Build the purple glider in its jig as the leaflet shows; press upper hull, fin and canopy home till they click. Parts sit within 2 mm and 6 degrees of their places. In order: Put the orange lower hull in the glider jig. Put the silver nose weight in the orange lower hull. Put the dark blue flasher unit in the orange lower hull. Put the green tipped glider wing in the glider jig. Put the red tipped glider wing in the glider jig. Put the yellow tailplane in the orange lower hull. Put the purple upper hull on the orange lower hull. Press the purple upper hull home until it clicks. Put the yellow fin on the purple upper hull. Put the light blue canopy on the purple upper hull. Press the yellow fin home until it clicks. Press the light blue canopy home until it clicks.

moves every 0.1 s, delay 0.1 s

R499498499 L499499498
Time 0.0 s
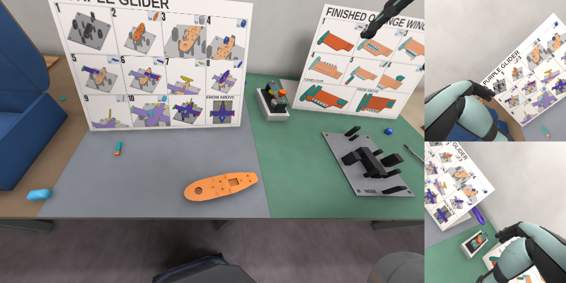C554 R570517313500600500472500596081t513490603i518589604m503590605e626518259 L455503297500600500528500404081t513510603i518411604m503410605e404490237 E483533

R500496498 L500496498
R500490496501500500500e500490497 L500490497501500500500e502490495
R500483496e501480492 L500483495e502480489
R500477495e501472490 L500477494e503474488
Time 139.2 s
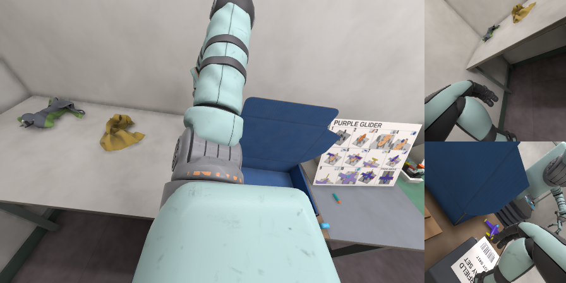C546 R502609376500600498510498400056t513505605i518573605m503573605e512512354 L403614195500600500566500425059t512496604i518425606m503425606e447551112 E414546

R530506509501503500500
R523504507500502500500
R512502504
hold
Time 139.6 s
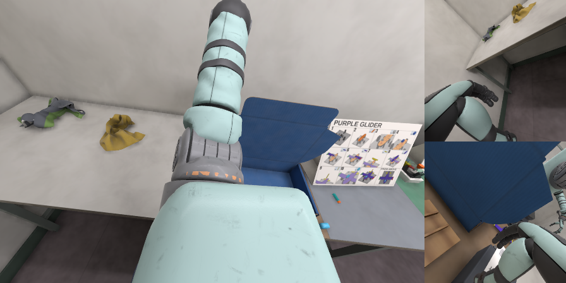C546 R515612381500600498505498400056t513505605i518573605m503573605e511516356 L403614195500600500566499425059t512496604i518425606m503425606e447551112 E414546

R501498499
hold
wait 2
R500499498
hold
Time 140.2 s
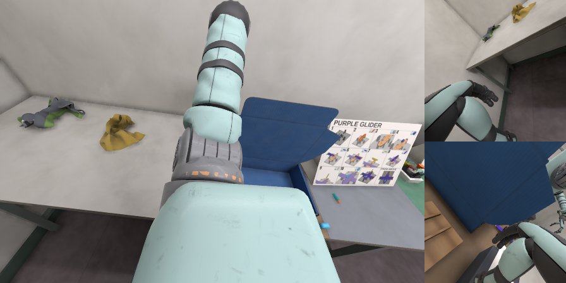C546 R516613382500600498505498400056t513505605i518573605m503573605e511517357 L403614195500600499566499425059t512496604i518425606m503425606e447551112 E414546

hold
R500498499
hold
hold
R513503502501501500500
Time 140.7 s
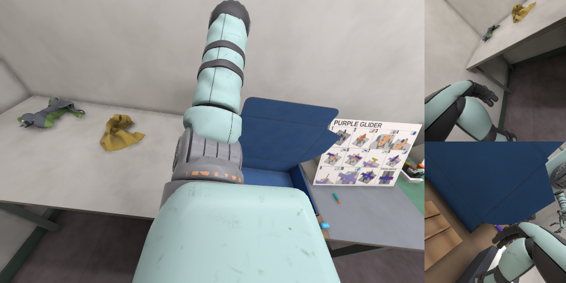C546 R516613381500600498505498400056t513505605i518573605m503573605e511517357 L403614195500600499566499425059t512496604i518425606m503425606e447551112 E414546

R525507506501502500500
R533510509500503500500
R537512510500503500500
R535514510500503500500
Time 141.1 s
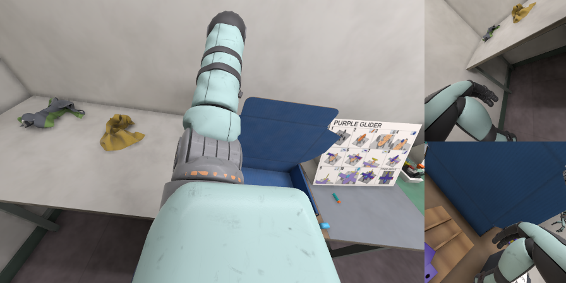C546 R526617385500600498501498400056t513505605i518573605m503573605e511521359 L403614195500600500566500425059t512496604i518425606m503425606e447551112 E414546

R533514509501503499500
R529514509501502499500
R526513508501502500500
R523513507501502500500
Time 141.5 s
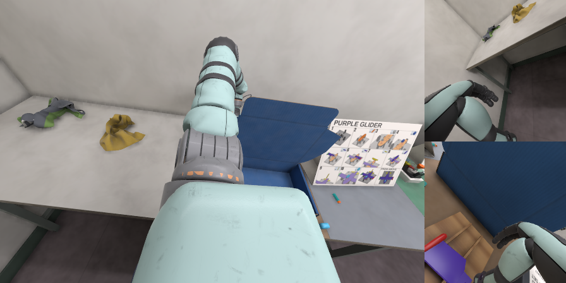C546 R540624389500600498497498400056t513505605i518573605m503573605e510534364 L403614195500600500566499425059t512496604i518425606m503425606e447551112 E414546

R521513506
R518512506500501500500
R515510505500502500500
R509505502
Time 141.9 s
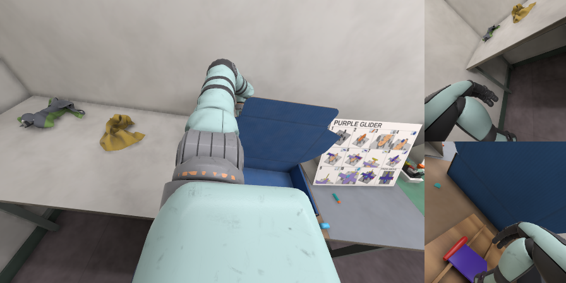C546 R548630392500600498494498400056t513505605i518573605m503573605e512548366 L403614195500600500566499425059t512496604i518425606m503425606e447551112 E414546

hold
hold
hold
hold
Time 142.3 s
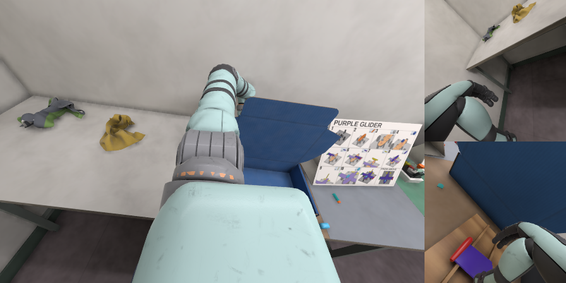C546 R549631393500600498494498400056t513505605i518573605m503573605e513551366 L403614195500600500566499425059t512496604i518425606m503425606e447551112 E414546

R501506500501500500500
R502514500
R502516500
R502514500
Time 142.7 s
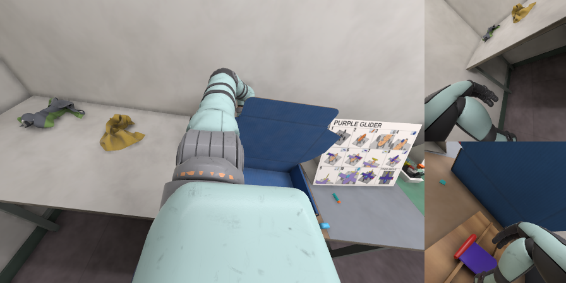C546 R550635393500600499494499400056t513505605i518573605m503573605e514554366 L403614195500600499566499425059t512496604i518425606m503425606e447551112 E414546

R501512499
R501510498
R501506498
hold
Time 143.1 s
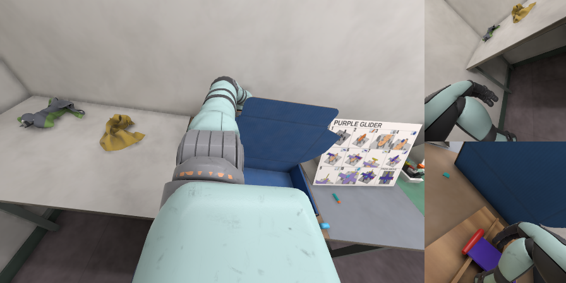C546 R550641393500600499494499400056t513505605i518573605m503573605e515560365 L403614195500600499566499425059t512496604i518425606m503425606e447551112 E414546

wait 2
Rt500504500i500494500m500495500
hold
Rt500504500m500495500
Rt500504500i500495500m500495500
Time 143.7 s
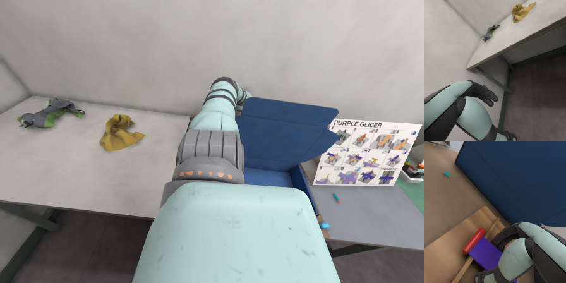C546 R550641393500600499494499400050t513507605i518569605m503570605e516561365 L403614195500600499566499425059t512496604i518425606m503425606e447551112 E414546

Rt500504500i500495500m500495500
Rt500504500i500495500m500495500
Rt500499500i500495500m500495500
Rt500501500i500499500m501500500
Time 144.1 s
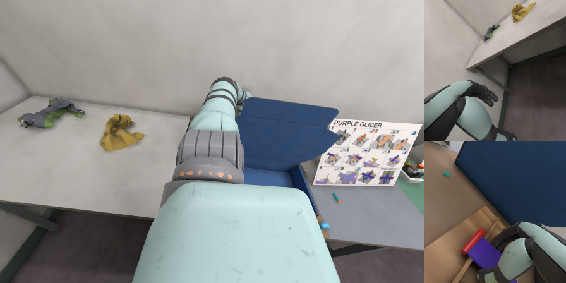C546 R550641393500600499494499400042t513510605i518564605m503565605e516561365 L403614195500600499566499425059t512496604i518425606m503425606e447551112 E414546

Rt500506500i500498500m500499500
Rt500512498i500497499m500499499
Rt500512499i500496499
Ri500494499m500496499
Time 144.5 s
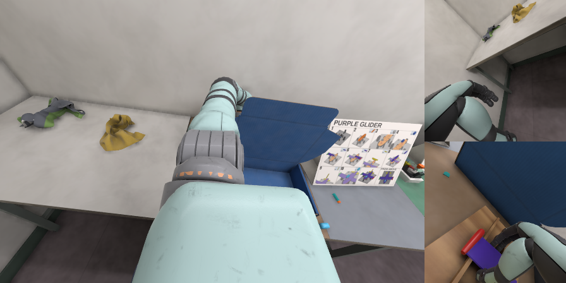C546 R550641393500600499494499400041t513511605i518563605m503565605e516561365 L403614195500600499566499425059t512496604i518425606m503425606e447551112 E414546

R501494499i500492499m500495499
R500487499
R500481498
R499480497
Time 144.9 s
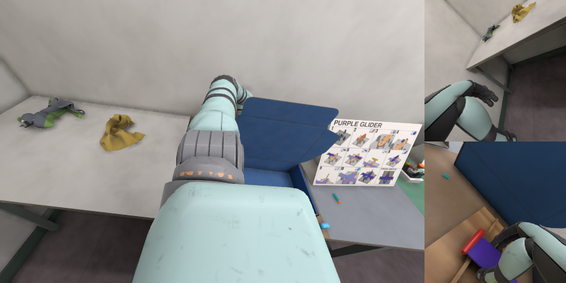C546 R550639393500600499494499400040t513511605i518563605m503565605e515558365 L403614195500600499566499425059t512496604i518425606m503425606e447551112 E414546

R499481496
R499482496
R499487497
R499494498
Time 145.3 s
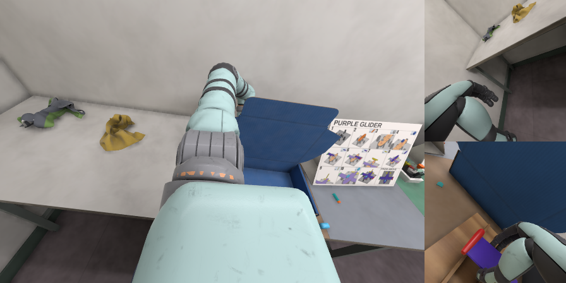C546 R549631392500600499494499400040t513511605i518563605m503564605e513550366 L403614195500600499566499425059t512496604i518425606m503425606e447551112 E414546

hold
R501498499
hold
R496493498500499500500t501511498i499494499
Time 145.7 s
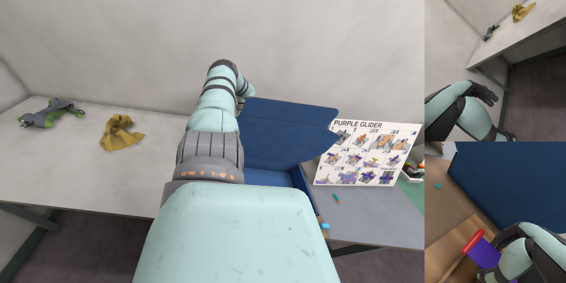C546 R549630392500600499494499400040t513511605i518563605m503564605e513548366 L403614195500600499566499425059t512496604i518425606m503425606e447551112 E414546

R487485496500496500500
R478478494500494500500
R472473493500493500500
R469471492500493500500
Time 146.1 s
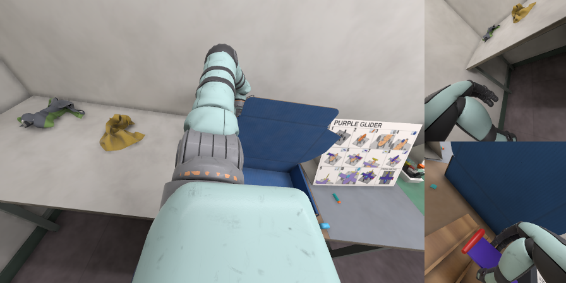C546 R541623390501600499500499400040t513511604i517563605m503564605e510539364 L403614194500600499566499425059t512496604i518425606m503425606e447551112 E414546

R469471492499493500500
R469471492499493501500
R468472491499493501500
R465474489499492500500
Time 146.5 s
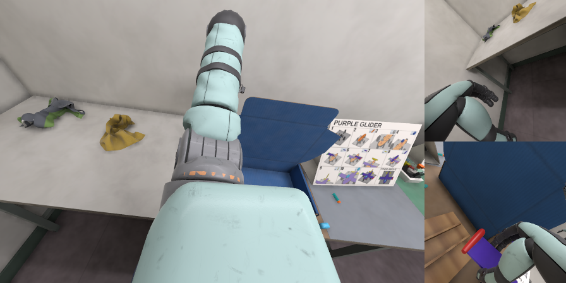C546 R527611387500600499512499401040t513511604i517563605m503564605e510521359 L403614195500600499566499425059t512496604i518425606m503425606e447551112 E414546

R463477487500492500500
R461480485500493500500
R459483484499493501500
R458485482499493501500
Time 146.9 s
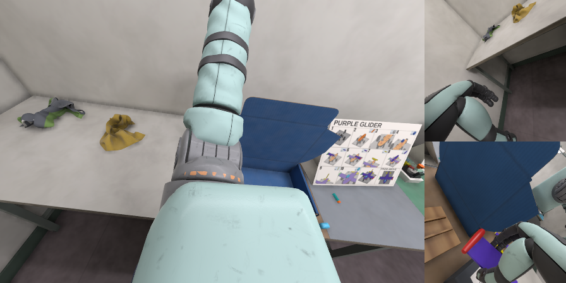C546 R510602381501600500523499403040t513511604i517563605m503564605e511510353 L403614195500600499566499425059t512496604i518425606m503425606e447551112 E414546

R458488481499493501500
R458489480499493501500
R457488479500493500500
R459486477500494500500
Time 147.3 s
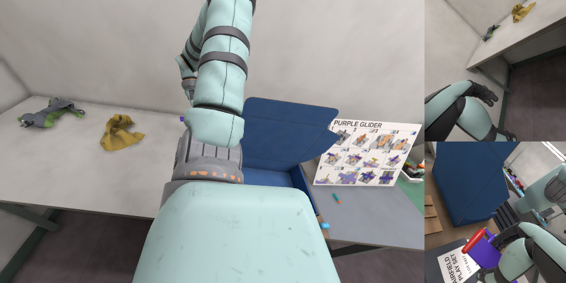C546 R491597373501600499534499406040t513511604i517563605m503564605e510506349 L403614195500600499566499425059t512496604i518425606m503425606e447551112 E414546

R462484475499494501500
R465482472499494501500
R468480468499495501500
R471478466499496501500
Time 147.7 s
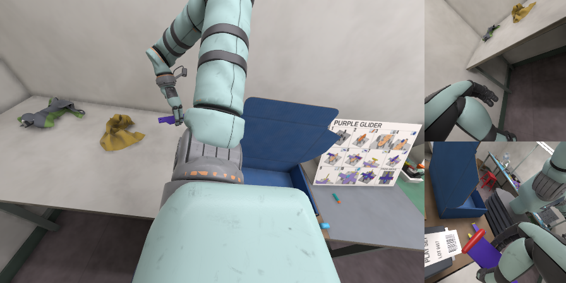C546 R475590361502600499543499410040t513511604i517563605m503564605e509504348 L403614195500600499566499425059t512496604i518425606m503425606e448551112 E414546

R475476465499497501500
R477475464499497501500
R477474463499497500500e501500500
R478475464499497500500e501507506
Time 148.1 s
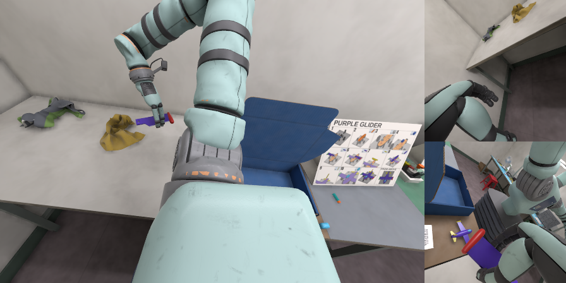C546 R463580346501600500549499413040t513511604i517563605m503564605e509501346 L403614195500600499566499425059t512496604i518425606m503425606e448551112 E414546

R478475465499497501500e498509509
R481478469499498501500
R486483475
R491489484498499500500
